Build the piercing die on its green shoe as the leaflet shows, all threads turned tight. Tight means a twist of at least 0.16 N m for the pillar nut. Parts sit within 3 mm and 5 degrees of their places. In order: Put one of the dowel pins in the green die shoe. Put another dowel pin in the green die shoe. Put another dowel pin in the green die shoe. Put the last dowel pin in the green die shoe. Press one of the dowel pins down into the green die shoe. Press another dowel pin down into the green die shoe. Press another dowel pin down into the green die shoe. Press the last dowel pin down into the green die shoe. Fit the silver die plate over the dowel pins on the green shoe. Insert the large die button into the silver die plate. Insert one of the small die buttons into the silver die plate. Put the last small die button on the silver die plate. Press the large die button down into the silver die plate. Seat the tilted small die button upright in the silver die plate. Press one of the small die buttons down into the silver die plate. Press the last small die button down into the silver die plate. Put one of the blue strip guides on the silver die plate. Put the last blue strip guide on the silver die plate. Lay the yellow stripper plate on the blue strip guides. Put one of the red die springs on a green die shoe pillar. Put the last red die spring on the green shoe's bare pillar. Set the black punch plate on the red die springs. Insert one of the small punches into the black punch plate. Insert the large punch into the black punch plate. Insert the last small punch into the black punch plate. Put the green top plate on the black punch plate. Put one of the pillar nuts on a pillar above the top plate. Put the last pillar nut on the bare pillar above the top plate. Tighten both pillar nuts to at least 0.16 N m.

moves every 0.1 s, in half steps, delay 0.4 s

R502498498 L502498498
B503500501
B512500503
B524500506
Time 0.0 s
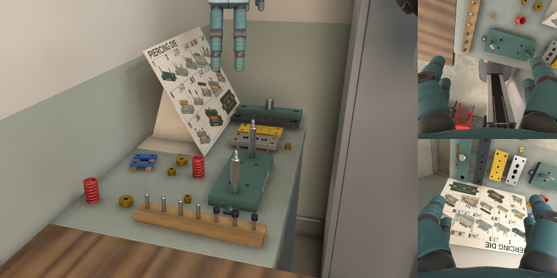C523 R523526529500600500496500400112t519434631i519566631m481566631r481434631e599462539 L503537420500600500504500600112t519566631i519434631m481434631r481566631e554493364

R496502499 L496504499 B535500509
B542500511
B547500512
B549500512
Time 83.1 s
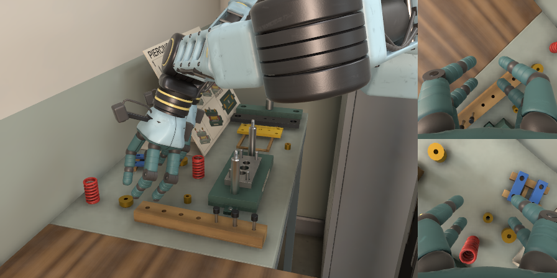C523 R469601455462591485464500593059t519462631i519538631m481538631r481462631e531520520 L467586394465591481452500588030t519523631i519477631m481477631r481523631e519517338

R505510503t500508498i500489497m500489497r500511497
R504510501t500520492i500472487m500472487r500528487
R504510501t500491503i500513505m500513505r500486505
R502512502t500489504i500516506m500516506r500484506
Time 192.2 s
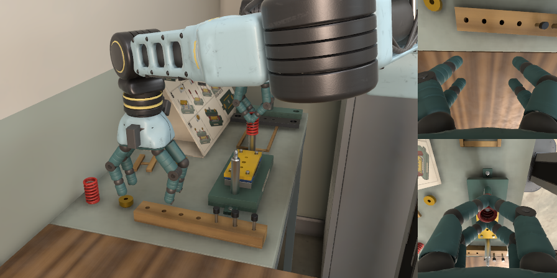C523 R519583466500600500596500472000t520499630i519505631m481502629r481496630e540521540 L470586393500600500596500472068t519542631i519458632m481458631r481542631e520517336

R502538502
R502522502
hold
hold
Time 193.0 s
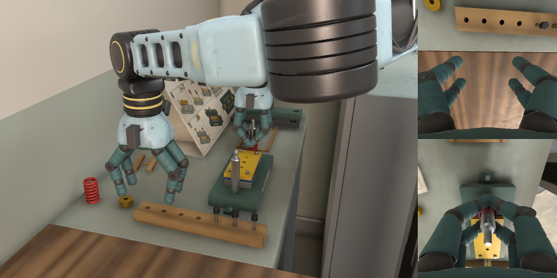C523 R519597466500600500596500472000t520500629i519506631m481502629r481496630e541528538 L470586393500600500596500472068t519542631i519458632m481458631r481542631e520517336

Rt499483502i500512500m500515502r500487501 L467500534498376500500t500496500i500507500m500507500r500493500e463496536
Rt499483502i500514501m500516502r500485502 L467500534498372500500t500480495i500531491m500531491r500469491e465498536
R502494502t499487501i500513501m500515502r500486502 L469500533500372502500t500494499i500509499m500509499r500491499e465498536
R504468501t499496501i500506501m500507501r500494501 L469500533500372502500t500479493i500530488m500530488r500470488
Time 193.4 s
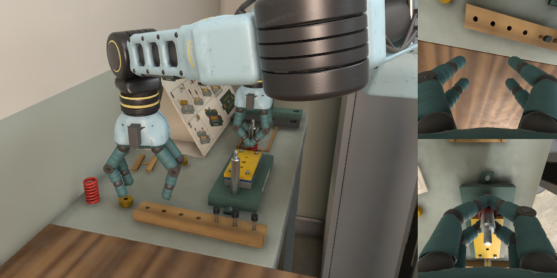C523 R519597466500600500596500472000t520499629i519505630m481502629r481496629e541528539 L468586395500600501600500498053t519534631i519465631m481465631r481534631e519517338

R504436501t499500500i500501500m500502500r500499500 L469500533500372502500t500508502i500488503m500488503r500513503
R503396506m500499500 L467500534500372502500m500485504r500515504
R505378517t500501500 L467502534500372500500
R509400559i500499500e532448550 L467502534500372500500
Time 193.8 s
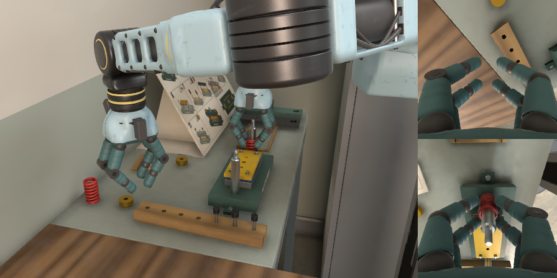C523 R519596466500600500596500472022t519481631i519519631m481519631r481481631e541528539 L462587400501600500576500565020t519520629i519484628m481485628r481515628e513516344

R514442603m500499500e566464585 L469502533500372500500
R517490637 L469502533498372502500
R519522649 L469502535498372502500e473500547
R521540645 L467502534498372502500
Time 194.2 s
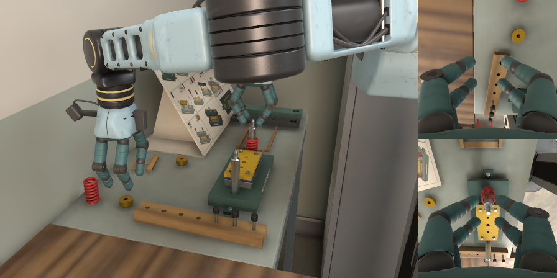C523 R519580468499600500596501472021t518482631i519519631m481519631r481481631e541522540 L456587405501600500513500599036t519527631i519475630m481475631r481525631e508517350

R519548633 L466504532500372502500
R517544609 L466504532500372502500
R513536583 L468506531500372500500
R508522549 L468506531500372500500
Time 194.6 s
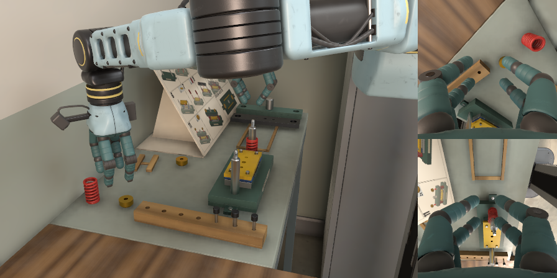C523 R522578489499600499596501472021t518482631i519518631m481518631r481481631e554518555 L450588411500600500443500582039t519528631i519473631m481473631r481527631e504518356

R504512526 L468510531500372500500
R503504508 L468512529500372502500
L468516529500372502500
L473524524500382502500
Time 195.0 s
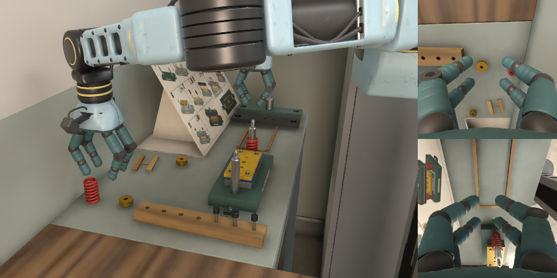C523 R524585506500600499596500472020t518482631i519518631m481518631r481481631e570520565 L445589416501600500403501523039t519528631i519473631m481473631r481527631e500518364

L479530521500398502500
L490524512500432500500
L495512505500464500500
hold
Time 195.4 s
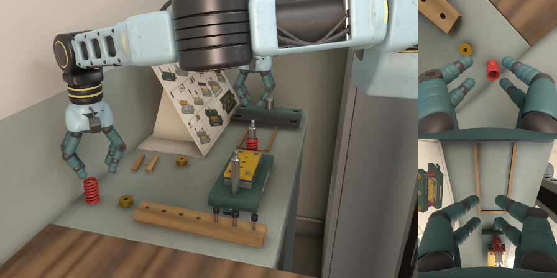C523 R524586508500600500596500472020t518482631i519518631m481518631r481481631e573521566 L439591421501600500412501452039t519528631i519473631m481473631r481527631e497520373

L502500500
hold
hold
hold
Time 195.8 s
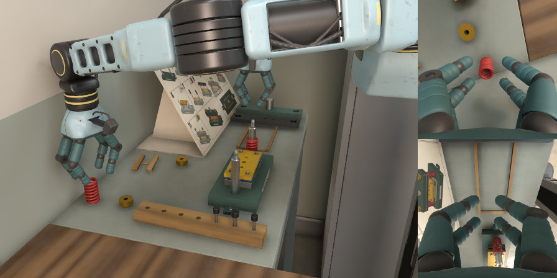C523 R524586508500600500596500472020t518482631i519518631m481518631r481481631e573521566 L436595424501600500437501423039t519528631i519473631m481473631r481527631e496522378

hold
R502500498 L504498497
hold
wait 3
L506514499
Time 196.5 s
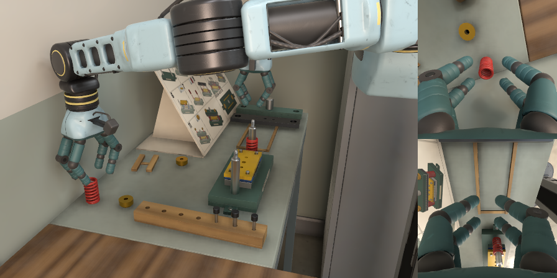C523 R524586508500600500596500472020t518482631i519518631m481518631r481481631e573521566 L437595424501600500437500422039t519528631i519473631m481473631r481527631e496523379

L508530501
L508544501
R500498498 L504542501
L502530500
hold
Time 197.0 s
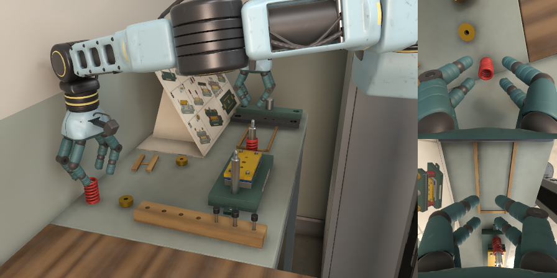C523 R524586508500600500596500472020t518482631i519518631m481518631r481481631e573521566 L437596424501600500437500422039t519528631i519473631m481473631r481527631e496523378

hold
L504500497
hold
hold
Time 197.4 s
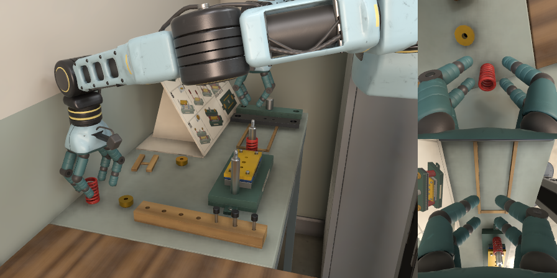C523 R524586508500600500596500472020t518482631i519518631m481518631r481481631e573521566 L437602424501600500437501422039t519528631i519473631m481473631r481527631e497526380

R502500500 Lt500489500i500511500m500511500r500489500
Lt500497499i500504499m500505499r500495499
Lt500497500i500503500m500504500r500496500
Lt500496500i500504500m500505500r500495500
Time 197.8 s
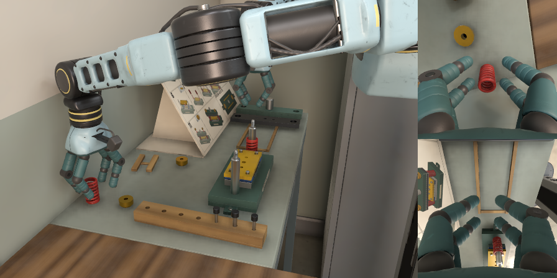C523 R524586508500600500596500472020t518482631i519518631m481518631r481481631e572521566 L437603424501600500437500422039t519528631i519473631m481473631r481527631e497526380

Lt500496500i500503500m500504500r500496500
Lt500496500i500504500m500499500r500500499
Lt500499500i500501500m500503499r500497499
Lt500497499i500505499m500508498r500492498
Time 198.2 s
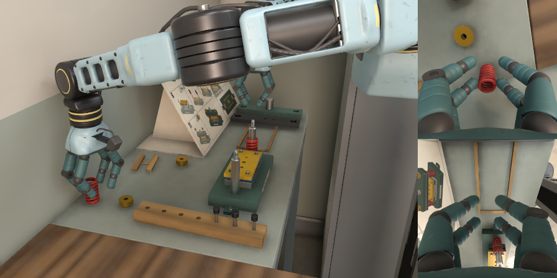C523 R524586508500600500596500472020t518482631i519518631m481518631r481481631e573521566 L437603424501600500437500422029t519522631i519478631m481478631r481521631e497526380

Lt500495498i500508497m500512496r500488496
Lr500489497
hold
Li500502500
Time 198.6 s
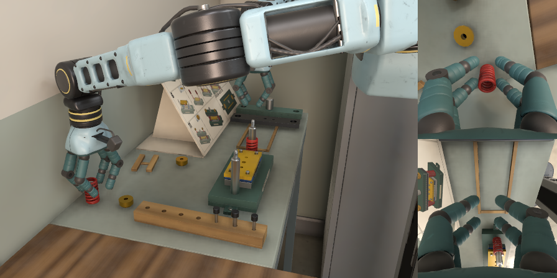C523 R524586508500600500596500472020t518482631i519518631m481518631r481481631e573521566 L437603424501600500437500422020t519518631i519481631m481479631r481520631e497526380

hold
Lm500510497
hold
hold
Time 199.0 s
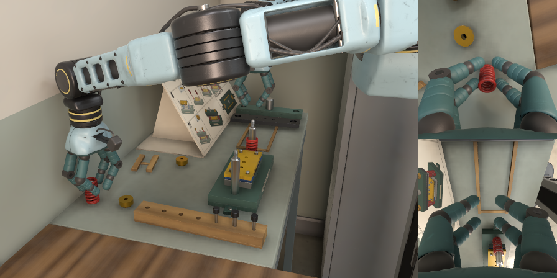C523 R524586508500600500596500472020t518482631i519518631m481518631r481481631e573521566 L437603424501600500437501422009t519513629i519489628m481480631r481519631e497526380

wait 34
L502494500
L502490500
L510472498498502502500
L524446498498508502500e503462469
L550416496500520502500
L582396495500532500500
L610388493500542498500
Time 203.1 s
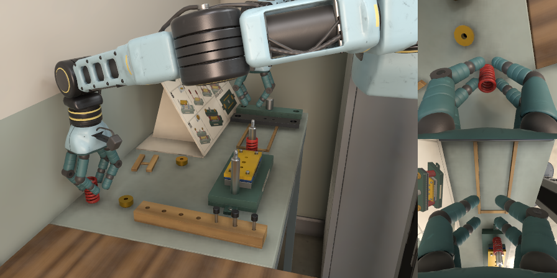C523 R524586508500600500596500472020t518482631i519518631m481518631r481481631e573521566 L437602424501600500437500422008t519513629i519489628m481480631r481519631e497526380

L628386492500548498500
L639390492500550498500
L644396492500552498500
L649404493499552496500
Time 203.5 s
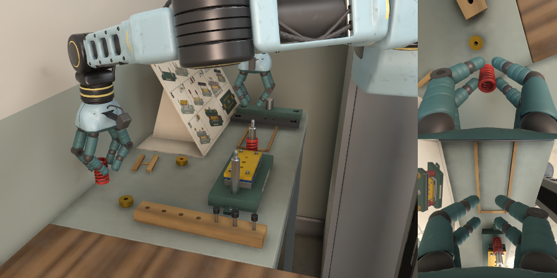C523 R524586508500600500596500472020t518482631i519518631m481518631r481481631e573520566 L446589423499600500428499430008t519513629i519489628m481480631r481519631e498519371

L653412492499552496500
L659428491499554496500
L665450490499554496500e534482458
L652492490499552496500
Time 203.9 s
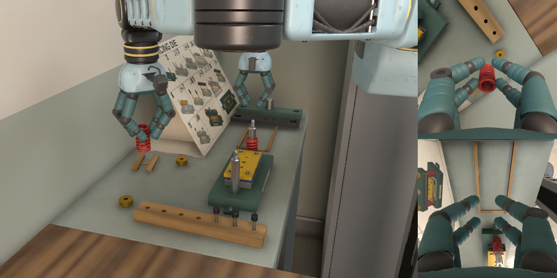C523 R524586508500600500596500472020t518482631i519518631m481518631r481481631e573520566 L468571422498600500412498453008t519513629i519489628m481480631r481519631e504511356

L626546492499548496500
L586582495499536496500
L548594497499524496500
L522574499500512498500
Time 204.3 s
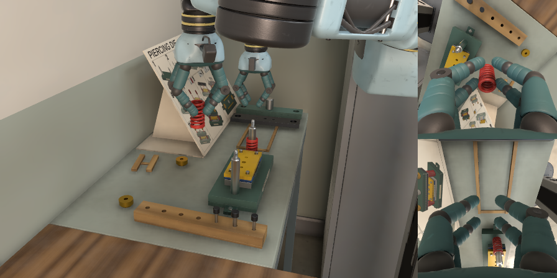C523 R524586508500600500596500472020t518482631i519518631m481518631r481481631e572520566 L493560421498600500402498482008t519513629i519489628m481480631r481519631e510507347

L508542499
hold
hold
hold
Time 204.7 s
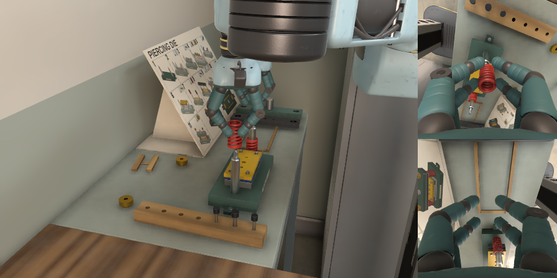C523 R524586508500600500596500472020t518482631i519518631m481518631r481481631e572521566 L507572420500600500400500501008t519513629i519489628m481480631r481519631e512511344

hold
hold
hold
L502500500498500500500
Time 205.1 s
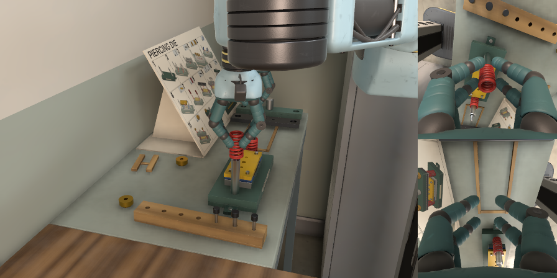C523 R524586508500600500596500472020t518482631i519518631m481518631r481481631e572521566 L508576420500600500400500502008t519513629i519489628m481480631r481519631e512513345

L500500502494500501500
L500504502
L500512502
L502528500
L502544500
L504556497
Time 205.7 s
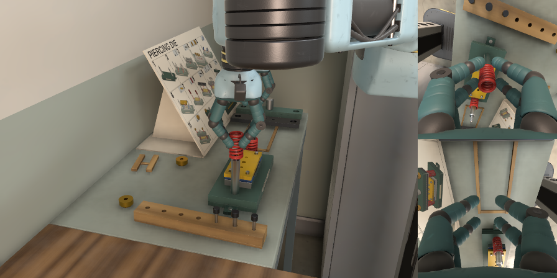C523 R524586508500600500596500472020t518482631i519518631m481518631r481481631e572521566 L507576420500600498400500502008t519513629i519489628m481480631r481519631e511513345

L502560500e493518507
L504562499e493516509
L502560500
L502554500
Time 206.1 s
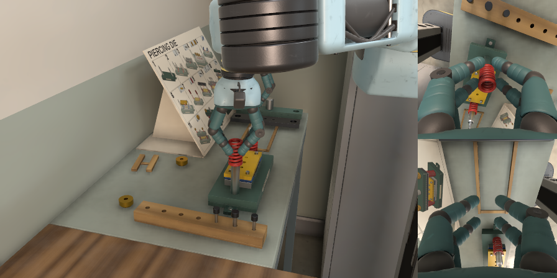C523 R524586508500600500596500472020t518482631i519518631m481518631r481481631e572521566 L507581421500600497400500502008t519513629i519489628m481480631r481519631e510514347

L502546500
L502530500
hold
hold
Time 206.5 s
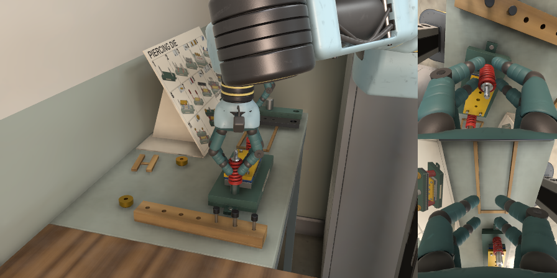C523 R524586508500600500596500472020t518482631i519518631m481518631r481481631e572521566 L507592421500600497400500502008t519513629i519489628m481480631r481519631e509517348

hold
Lt500501500
Lt500504501i500496501m500506498r500494498
Lt500509502i500489502m500498500r500502500
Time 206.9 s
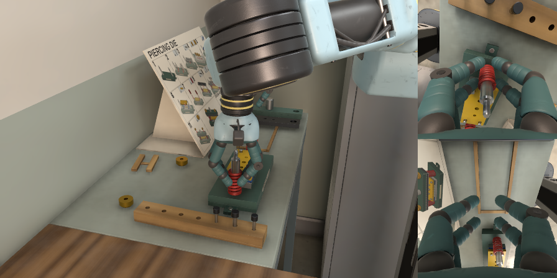C523 R524586508500600500596500472020t518482631i519518631m481518631r481481631e572521566 L507597421500600497400500502008t519513629i519489628m481480631r481519631e508519349

Lt500512502i500485502m500493500r500507500
Lt500510501i500487502m500493500r500508500
hold
Lr500503500
hold
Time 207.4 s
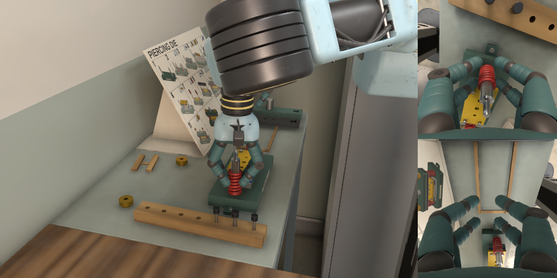C523 R524586508500600500596500472020t518482631i519518631m481518631r481481631e572521566 L507597421500600497400500502020t519519630i519483630m481479631r481521631e508519349

hold
L502498500
hold
hold
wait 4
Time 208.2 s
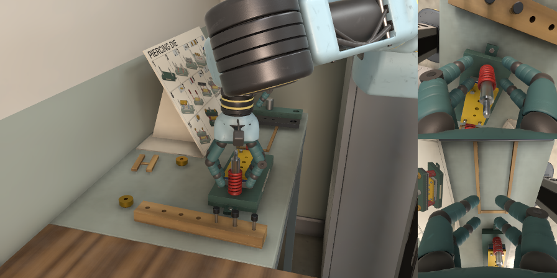C523 R524586508500600500596500472020t518482631i519518631m481518631r481481631e572521566 L507597421500600497400500502038t519527631i519473631m481473631r481527631e508519349

R502496500 L502494500
R502484500e498484498 L502484500e498484502
R502468500e498466498 L502468500e500468500
R502450500e498448498 L502450498e500450500
R504436499e498440498 L502436498e502440498
R504428499e498436500 L502428500e502436500
R502430500e498440498 L502430500e500436500
R502436500e498440498 L502436500e500440500
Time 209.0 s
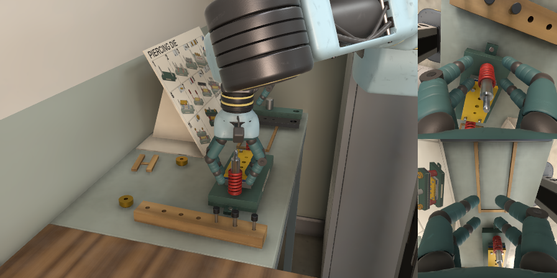C523 R524584508500600500596500472020t518482631i519518631m481518631r481481631e572519566 L507594421500600497400500502038t519527631i519473631m481473631r481527631e508517349

R502440500e498442498 L502440500e500442500
R502442500e498442498 L502442500e498442502
R502444500e498444498 L502444500e498444502
R502454500e496448499 L502454500e499446504
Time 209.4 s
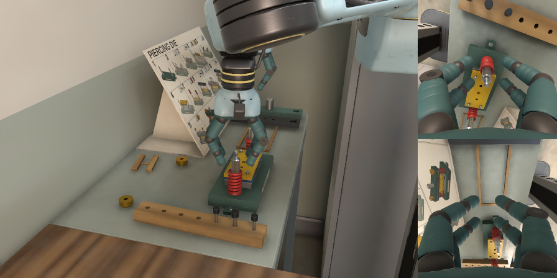C523 R524573508500600500596500472020t518482631i519518631m481518631r481481631e573508566 L507583421500600497400500502038t519527631i519473631m481473631r481527631e509507349

R502468500e496460499 L502468500e499460504
hold
hold
hold
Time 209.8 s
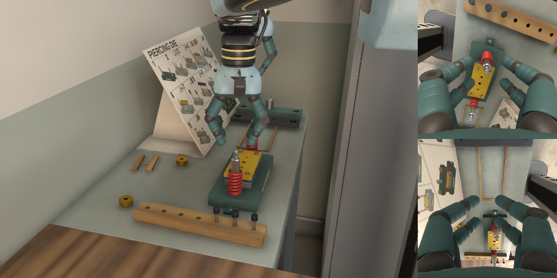C523 R524563508500600500596500472020t518482631i519518631m481518631r481481631e573499566 L507574421500600497400500502038t519527631i519473631m481473631r481527631e509498349

hold
B501496505
B505484519
B511469538
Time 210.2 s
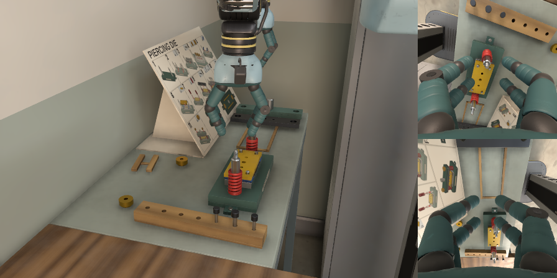C523 R524559508500600500596500472020t518482631i519518631m481518631r481481631e572494566 L507570421500600497400500502038t519527631i519473631m481473631r481527631e508493349

R501502508 B516457554
B519450563
B519447565
B518451561
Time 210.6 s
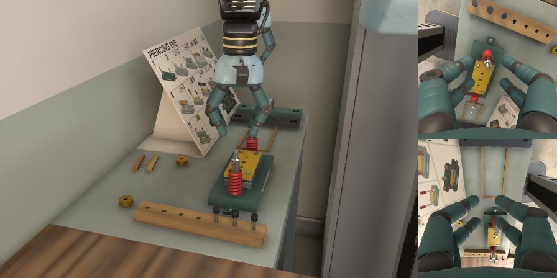C523 R522559508500600501597500475020t518482631i519518631m481518631r481481631e570494568 L508570420500600498400500499038t519527631i519473631m481473631r481527631e510493350

B514461549
B509476531
hold
hold
